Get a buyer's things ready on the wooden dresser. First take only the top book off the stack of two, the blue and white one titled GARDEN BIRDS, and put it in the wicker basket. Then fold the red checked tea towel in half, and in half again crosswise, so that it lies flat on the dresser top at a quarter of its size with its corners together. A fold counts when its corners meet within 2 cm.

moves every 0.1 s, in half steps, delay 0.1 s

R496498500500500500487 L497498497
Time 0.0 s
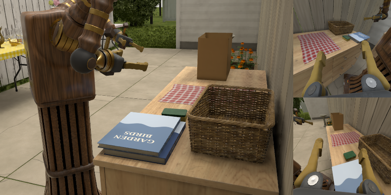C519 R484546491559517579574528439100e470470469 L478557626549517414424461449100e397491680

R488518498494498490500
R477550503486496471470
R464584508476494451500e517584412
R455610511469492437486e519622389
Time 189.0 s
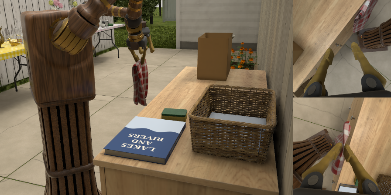C519 R488571588511594532595499469003e482470510 L496566632527587458415500447051e408509683

hold
hold
hold
hold
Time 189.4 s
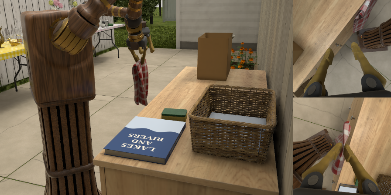C519 R488571588511594532595499469003e482470510 L496566632527587458415500447051e408509683

hold
hold
hold
hold
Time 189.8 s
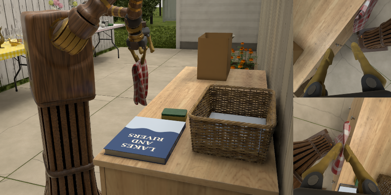C519 R488571588511594532595499469003e482470510 L496566632527587458415500447051e408509683

hold
hold
hold
hold
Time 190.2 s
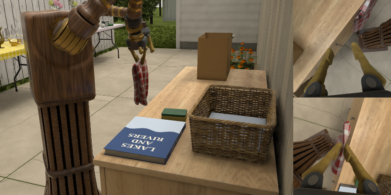C519 R488571588511594532595499469003e482470510 L496566632527587458415500447051e408509683

hold
hold
hold
hold
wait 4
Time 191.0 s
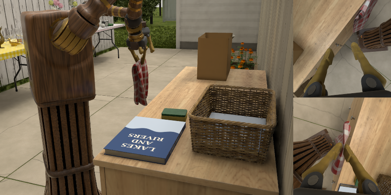C519 R488571588511594532595499469003e482470510 L496566632527587458415500447051e408509683

hold
hold
hold
hold
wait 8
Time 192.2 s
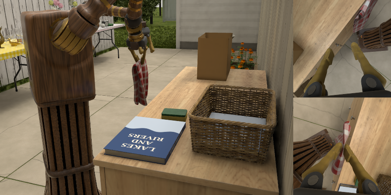C519 R488571588511594532595499469003e482470510 L496566632527587458415500447051e408509683

R505520496501500502500
R517538493501500504500
R530552488502500506500
R537552485503500507500
R546542482503500507500
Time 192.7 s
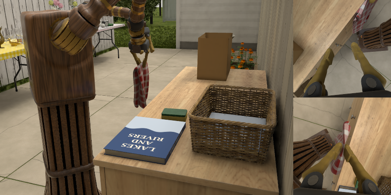C519 R491576587509594533595502469003e487475509 L496566632527587458415500447051e408509683

R555534481506500509500
R562528478504500509500
R565526474504500509500
R567526474504500509500
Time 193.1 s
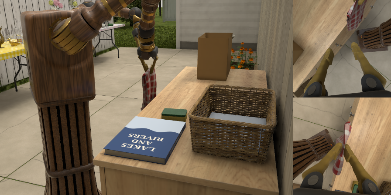C519 R501582584503594535595508470003e494485502 L496566632527587458415500447051e408509683

R567526474504502509500
R571528474504502509500
R573530473504502509500
R575534472504500509500
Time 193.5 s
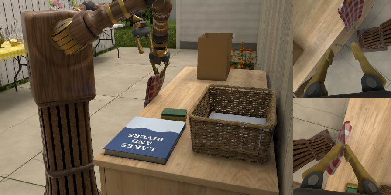C519 R512587580498593537594514469003e499496494 L496566632527587458415500447051e408509683

R575536472504500509500
R575538472504500509500
R573540473504500509500
R571542474504500509500
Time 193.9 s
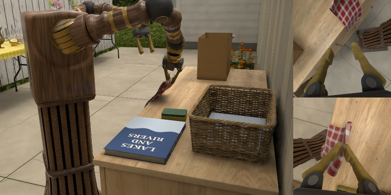C519 R525593576492592539593520470003e502508489 L496566632527587458415500447051e408509683

R571544474504500509500
R571544474503500507500
R569542473503500507500
R565540474502500506500
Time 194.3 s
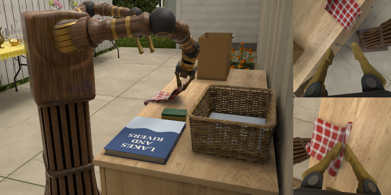C519 R538601572487591540592526471003e504519490 L496566632527587458415500447051e408509683

R563534475502502506500
R561530476
R561524476
R557520475
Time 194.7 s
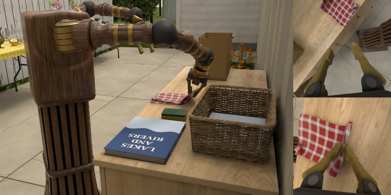C519 R549607568484589542591530471003e505527495 L496566632527587458415500447051e408509683

R551514476
R534508482
hold
R500498494497500499500
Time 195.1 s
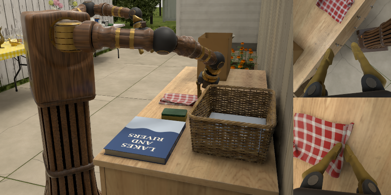C519 R558609565484589542591530471003e505532499 L496566632527587458415500447051e408509683

hold
hold
hold
R492496497500500500500
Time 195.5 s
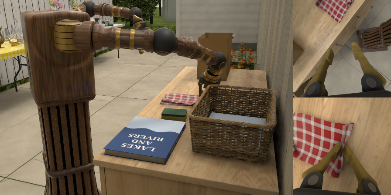C519 R558609565484590541591530471003e505532500 L496566632527587458415500447051e408509683

hold
hold
hold
hold
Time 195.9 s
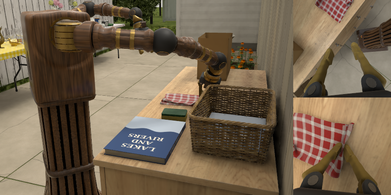C519 R559609565484589542591530471003e505532500 L496566632527587458415500447051e408509683

hold
hold
hold
hold
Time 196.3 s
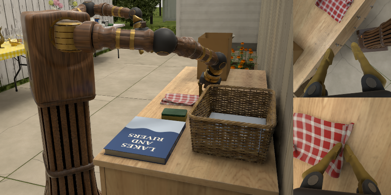C519 R559609565484589542591530471003e505532500 L496566632527587458415500447051e408509683

hold
hold
hold
hold
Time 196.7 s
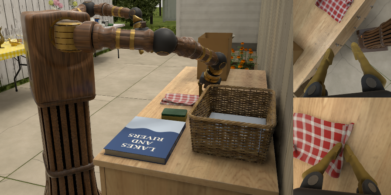C519 R559609565484589542591530471003e505532500 L496566632527587458415500447051e408509683

hold
hold
hold
hold
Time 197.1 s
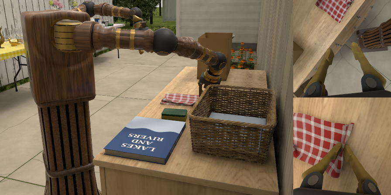C519 R559609565484589542591530471003e505532500 L496566632527587458415500447051e408509683

hold
hold
hold
hold
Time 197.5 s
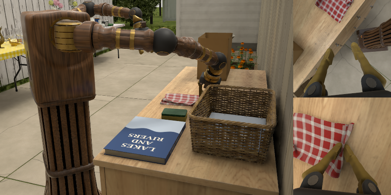C519 R559609565484589542591530471003e505532500 L496566632527587458415500447051e408509683

hold
hold
hold
hold
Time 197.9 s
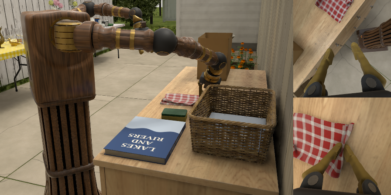C519 R559609565484589542591530471003e505532500 L496566632527587458415500447051e408509683

hold
hold
hold
hold
